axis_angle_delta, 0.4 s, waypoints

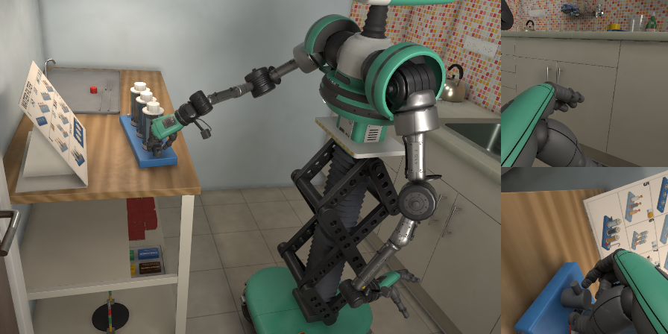R 591 -205 903, 16 -46 -87, 95 31 1, 22, tips 15 21 124, 15 74 125, 7 44 69, -9 39 61, -21 39 55. L -112 350 652, -77 31 -55, 60 63 -48, 96, tips 15 12 123, 21 -106 124, 4 -106 125, -13 -107 122, -28 -104 102. Base. Camera 735 1065 1532, -31 -83 -47, -95 29 12

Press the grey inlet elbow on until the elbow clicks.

right position: 0.1 -0.1 1.5; gripper: 2.3; thumb: 0.0 0.0 0.0; index: 0.0 -0.1 0.0; middle: -0.1 0.0 0.5; ring: -0.1 0.1 0.4; little: 0.0 0.0 0.4
base: 0.0 0.0 0.0
